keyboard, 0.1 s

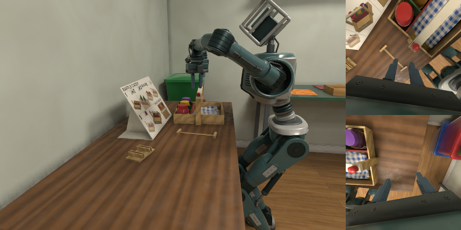R 216 216 1706, -2 100 -1, -12 0 99, 68. L 121 210 1187, -1 100 1, 95 1 30, 30. Base. Camera 1248, -1 30 96, 100 3 0

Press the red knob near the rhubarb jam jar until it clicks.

L> a6 r7 s20 q2 z21
